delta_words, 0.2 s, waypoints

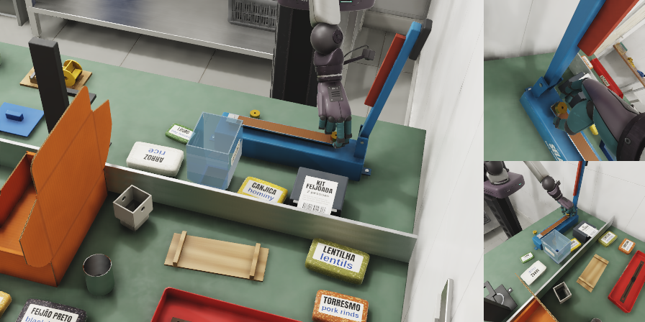R 270 1131 1220, 0 100 -2, 20 -2 -98, 42, tips 17 19 124, 25 75 125, 6 76 125, -10 42 59, -22 40 54. Base. Camera 2055, 3 71 70, 100 -4 0

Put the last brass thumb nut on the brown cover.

R right 1 tipaway 0 close 1t498500500i499500500m500499500r500499504l501499504 B500500500
